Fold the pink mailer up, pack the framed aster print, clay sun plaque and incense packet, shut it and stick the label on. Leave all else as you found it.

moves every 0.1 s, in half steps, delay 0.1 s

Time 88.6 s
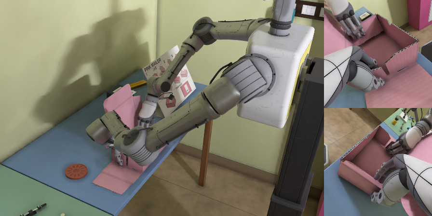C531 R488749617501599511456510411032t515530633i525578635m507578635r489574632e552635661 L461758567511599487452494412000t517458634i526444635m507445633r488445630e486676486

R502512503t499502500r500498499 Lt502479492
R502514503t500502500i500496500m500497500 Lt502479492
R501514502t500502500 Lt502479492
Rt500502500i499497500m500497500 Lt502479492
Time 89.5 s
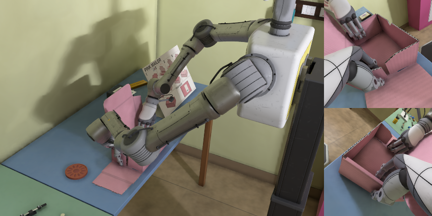C531 R488752618501599511456510411021t516534633i524572635m507572635r489572631e553638660 L461758567511599487452494412000t517458634i526444635m507445633r488445630e486676486

R499514503t500504499 Lt502479492
R502518503t500505499i500496499 Lt502479492
R502522503t500506498i499495499m500497500 Lt502479492
R502524503t500508498 Lt502479492
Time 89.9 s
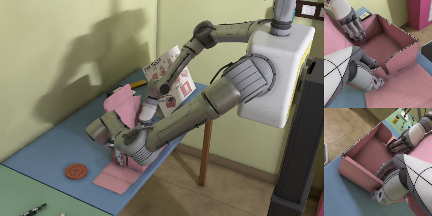C531 R488753618501599510456510411021t516534633i525571635m507571634r489572631e553639660 L461758567511599487452494412000t517458634i526444635m507445633r488445630e486676487

R503526505t500509498i499494499r500499500 Lt502479492
Rt500511497m500496499 Lt502479492
Rt501512497i500492499m500495499 Lt502479492
R504518507t501513496r500499500 Lt502479492
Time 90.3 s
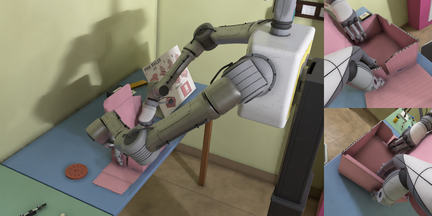C531 R487755617501599510456509411022t516533633i524571634m507572635r489571631e553641659 L461758567511599487452494412000t517458634i526444635m507444633r488445630e486676487

Rt501514496i499491498 Lt502479492
Rt501515496m499494499r500498500 Lt502479492
Rt501516495i499490498 Lt502479492
Rt501518495 Lt502479492
R504516507t501519494i499489497m500493498r500497499 Lt502479492
R503514505502500499500t501520494 Lt502479492
R503512505t502521493i499488497 Lt502479492
R505510504t502522492i499488497 Lt502479492
R504508502500500500500t502523492i499487497m500492498 Lt502479492
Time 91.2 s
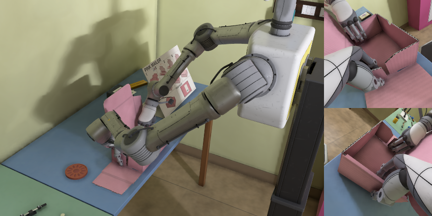C531 R487755617501600510456509411021t516533633i524570634m507571635r489570631e554642659 L461758567511599487452494412000t517458634i526444635m507445633r488445630e486676487

R502506503t502524491i499486496 Lt502479492
R504506502495500503500t502525491 Lt502479492
R504504502489500505500t502526490i498485495m499491497 Lt502479492
R503504505483498507500t502527490i498484495r500497499 Lt502479492
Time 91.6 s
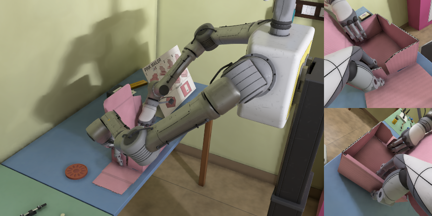C531 R487755617499600507455506411020t516534633i525570635m507571635r489570631e555643660 L461758567511599487452494412000t517458634i526444635m507445633r488445630e486676487

R504504507478498510500t503529489i498482495m499490497 Lt502479492
R504502507476500514500t503528488i498482494m500490496r500497499 Lt502479492
R503502505477500513500t502528488i498482493m500490496r500497499 Lt502479492
R500500500486500507500t502527488i498482493m500490496 Lt502479492
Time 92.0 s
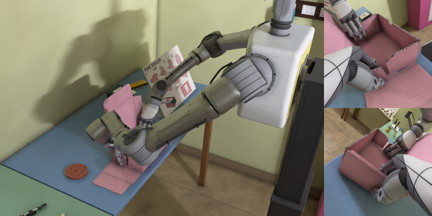C531 R488755618492599493456490411011t517539632i524566635m506567634r489567630e566653663 L461758567511599487452494412000t517458634i526444635m507445633r488445630e486676486

Rt501524489m500494498 Lt502479492
Rt502526488i498484494m500493498r500499500 Lt502479492
Rt502527487i498483493m500492497 Lt502479492
Rt502527487r500499500 Lt502479492
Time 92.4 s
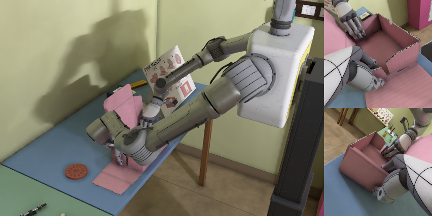C531 R488755619489598487457483411004t518543631i524562633m507563633r489566629e570657663 L461758567511599487452494412000t517458634i526444635m507445633r488445630e486676486

Rt502527487m499492497 Lt502479492
Rt501527487r500499500 Lt502479492
Rt501528487 Lt502479492
R497500492502500499500t501528487r500499500 Lt502479492
R496502491508500494500t501528487m500492496r500498500e472478497 Lt502479492
R495504489518500491500t501527487 Lt502479492
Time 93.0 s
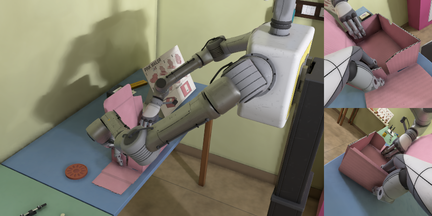C531 R489755619490599488456485411003t518543631i525562634m506563634r489564630e570657663 L461758567511599487452494412000t517458634i526444635m507445633r488445630e486676486

R495506489523500487500t501527487 Lt502479492
R495510489523500487500t501528487r500498500 Lt502479492
R496512491521500488500t501528486 Lt502479492
R496514491519500492500t501528486 Lt502479492
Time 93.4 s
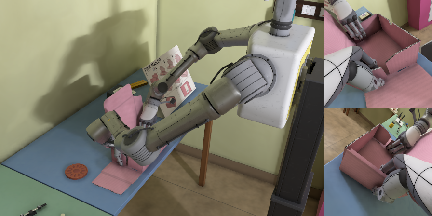C531 R488755619498600504455502410003t517542632i525561633m507562633r489563630e560646662 L461758567511599487452494412000t517458634i526444635m507445633r488445630e486676486

R498520494513500494500t501529486i497485494r500498500 Lt502479492
R499524496t503530485 Lt502479492
R500528500t503530485r500498499 Lt502479492
R500532500t503530485m500494498r500497499 Lt502479492
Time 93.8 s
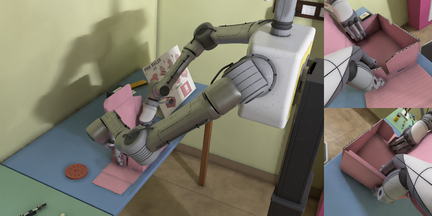C531 R488756618501599511455510411003t517541632i524560633m506561632r489562630e553641659 L461758567511599487452494412000t517458634i526444635m507445633r488445630e486676487

R500532500t503530485 Lt502479492
Rt503531485r500499500 Lt502479492
Rt503531485m499495499r500499500 Lt502479492
Rt503531485 Lt502479492
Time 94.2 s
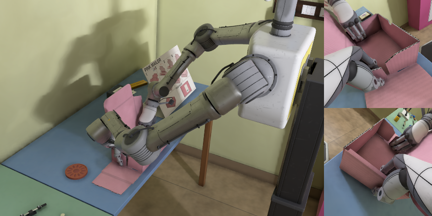C531 R488756618501599511456510411003t517541632i523560633m507560632r489561630e553642659 L461758567511599487452494412000t517458634i526444635m507445633r488445630e486676487

Rt503531485r500498500 Lt502479492
Rt503531485 L502514496t504467484i496517492m499506497r500501500
R503526501t503531485 L502502496t506459478i495522489m499509496r500503499
Rt503531485r500497499 L502498496t502479492i500511495m500505498r500502499
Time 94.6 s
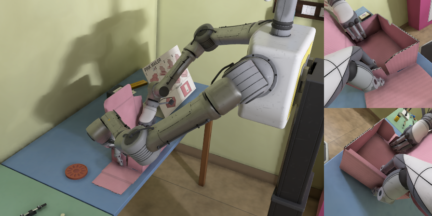C531 R488756618501599511456510411003t517541632i523560633m506560632r489561630e553642659 L461758566511598487452493412000t517457634i520444635m506444633r488444630e486676487

Rt503531485 Lt500501500i505501500m500501500r500500499
R503524501t503531485 Lt500502500i502500500m500500499
Rt503531485 Lt500501500i501499500r500499500
Rt503531485 Lt500500499i501498500m500499500
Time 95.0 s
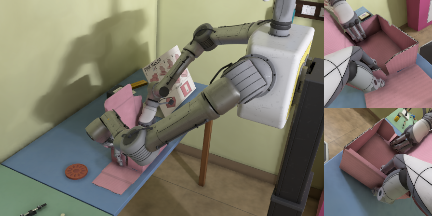C531 R488757618501599511456510411003t517541632i523560633m506560632r489560630e553642659 L461758566512598485452493412001t517460635i525443635m506444633r488444630e486676487

Rt503531485 Lt500501500i501498500m500498500r500498500
Rt503531485 Lt499504500i500494500m501494501r500494500
Rt503531485 Lt499508500i500490500m500489501r500490501
Rt503531485 Lt498510499i500488500m500487501r500488501
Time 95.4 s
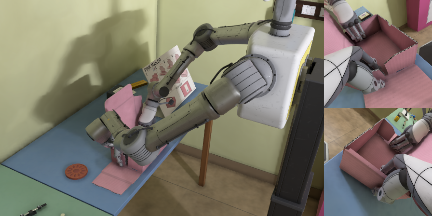C531 R488757618501599511456510411003t517541632i523560633m506560632r489560630e553642659 L461758566513598485452493412005t516462634i526440635m507441633r488441630e486676487

Rt503531485 Lt499509499i500489500m500487501r500488501
Rt503531485 Lt499505500i499493500m500489501r501491501
Rt503531485 Lm500491502r501491501
Rt503531485 Lm499493502r501493501
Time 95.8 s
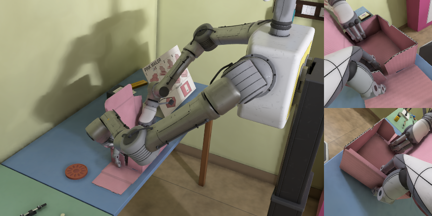C531 R488757618501599511456510411003t517541632i523560633m506560632r489560630e553642659 L461757566513598485452493412030t515473634i525426635m507426634r489428631e486675487

Rt503531485 Lr500494501
Rt503531485 L501478502
Rt503531485 L504438499m500495502
Rt503531485 L505410497499498498500m501502500r500502500
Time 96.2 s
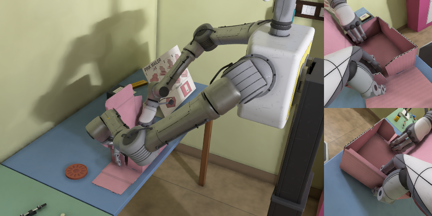C531 R488757618501599511456510411003t517541632i523560633m506560632r489560630e553642659 L461756566513598485452493412033t515473634i525426635m506421636r489422631e485675486

Rt503531485 L506404494499494498500t500501500i500498500r500502500e476462456
Rt503531485 L506422491496486501500t499505500i500495500m500500499r500498500
Rt503531485 L507448488493474500500t499508500i500492500m500495500r500494500
Rt503531485 L506470487491466501500t498510500i500490500m500491500r500491500
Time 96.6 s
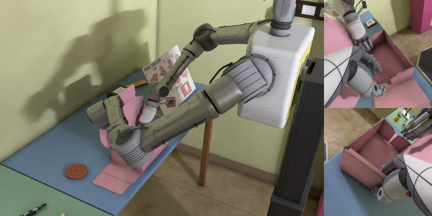C531 R488757618501599511456510411003t517541632i523560633m506560632r489560630e553642659 L463736564513598484460491409038t514476634i525422635m507422635r489421632e481668475

Rt503531485 L504480485491464501500t499508500i500492500m500492500r500492500
Rt503531485 L504486485492466503500
Rt503531485 L503490486491464504500
Rt503531485 L504492488491464504500
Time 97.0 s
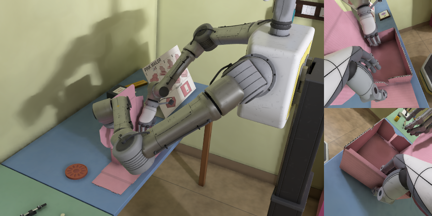C531 R488757618501599511456510411003t517541632i523560633m506560632r489560630e553642659 L464731561516597482485484402056t513485634i525413635m507413635r489412632e482668467

Rt503531485 L504494485492466503500
Rt503531485 L504494485492466503500
Rt503531485 L503492486491464504500
Rt503531485 L501492487491464504500
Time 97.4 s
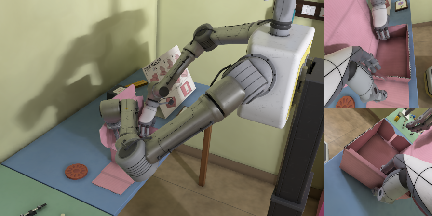C531 R488757618501599511456510411003t517541632i523560633m506560632r489560630e553642659 L465729557519596480513478403056t513485634i525413635m507413635r489412632e485669461

Rt503531485 L503494486491466504500
Rt503531485 L503494486489466502500
Rt503531485 L503494486491466504500
Rt503531485 L503496486491466504500
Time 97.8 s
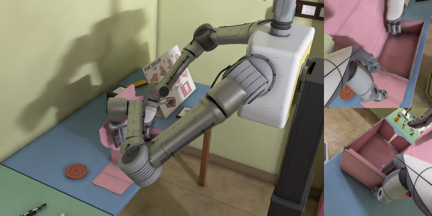C531 R488757618501599511456510411003t517541632i523560633m506560632r489560630e553642659 L465727554522595479539472412056t513485634i525413635m507413635r489412632e488671458

Rt503531485 L503496486492466503500
Rt503531485 L501496487491464501500
Rt503531485 L500498486489464502500
Rt503531485 L497498485491466501500
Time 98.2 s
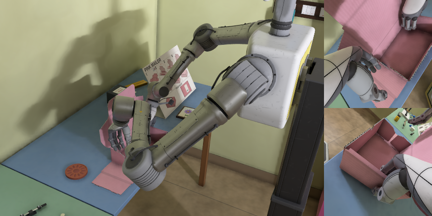C531 R488757618501599511456510411003t517541632i523560633m506560632r489560630e553642659 L466726551526594479561468428056t513485634i525413635m507413635r489412632e490674457

Rt503531485 L496500483491466501500
Rt503531485 L492506481492464498500
Rt503531485 L491510479491464497500
Rt503531485 L486514478492466496500
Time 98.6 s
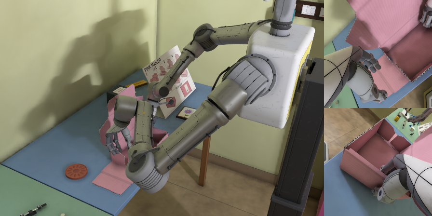C531 R488757618501599511456510411003t517541632i523560633m506560632r489560630e553642659 L465727546532593482578464449056t513485634i525413635m507413635r489412632e493677457

Rt503531485 L483518478494466494500
Rt503531485 L480522477494466492500
Rt503531485 L479524476494464492500
Rt503531485 L478522474496464493500
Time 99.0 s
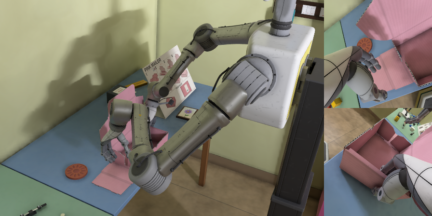C531 R488757618501599511456510411003t517541632i523560633m506560632r489560630e553642659 L462730542539591486586458470056t513485634i525413635m507413635r489412632e495680458

Rt503531485 L479522476496466493500
Rt503531485 L479524476494466492500
Rt503531485 L481524474494464492500
Rt503531485 L481524474496464493500
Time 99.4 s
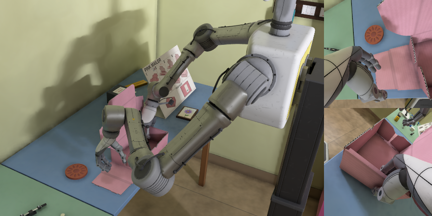C531 R488757618501599511456510411003t517541632i523560633m506560632r489560630e553642659 L458736536549587497587451498056t513485634i525413635m507413635r489412632e497682458

Rt503531485 L479524473496466493500
Rt503531485 L479522476496466493500e501502504
Rt503531485 L479522476496464493500
Rt503531485 L481522474493464493500
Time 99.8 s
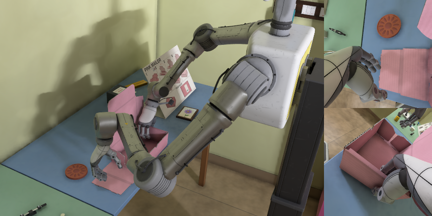C531 R488757618501599511456510411003t517541632i523560633m506560632r489560630e553642659 L453741531553585508582447523056t513485634i525413635m507413635r489412632e499684459

Rt503531485 L482524473494466492500
Rt503531485 L485516481497476495500
Rt503531485 L493508493
Rt503531485 L498502501498498501500
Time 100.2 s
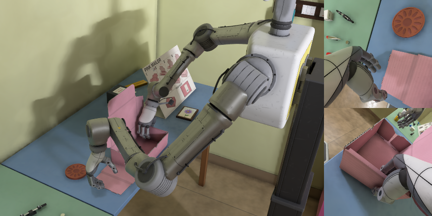C531 R488757618501599511456510411003t517541632i523560633m506560632r489560630e553642659 L450744526555582517572444541056t513485634i525413635m507413635r489412632e499685460

Rt503531485
Rt503531485
Rt503531485 L501512502
Rt503531485 L503528501
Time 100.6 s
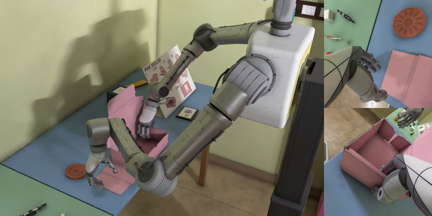C531 R488757618501599511456510411003t517541632i523560633m506560632r489560630e553642659 L450745526554582517572444541056t513485634i525413635m507413635r489412632e500685460

Rt503531485 L504534502
Rt503531485 L502532503
Rt503531485 L501528502
Rt503531485 L501524502
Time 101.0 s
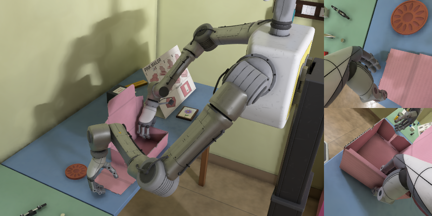C531 R488757618501599511456510411003t517541632i523560633m506560632r489560630e553642659 L451752527554582517572444541056t513485634i525413635m507413635r489412632e501687462

Rt503531485 L503516508
Rt503531485 L504506514
Rt503531485 L509504518
Rt503531485 L511502519
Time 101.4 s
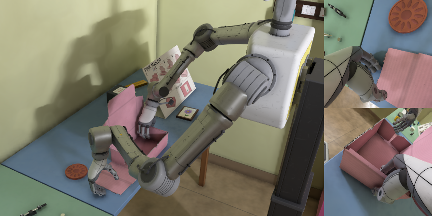C531 R488757618501599511456510411003t517541632i523560633m506560632r489560630e553642659 L451754528554583517572445541055t513485634i524415635m507413635r489412632e502688463

Rt503531485 L508496516i501497501
Rt503531485 L506488513502502496500i502498501
Rt503531485 L504482509
Rt503531485 L501476509502500496500i503504500
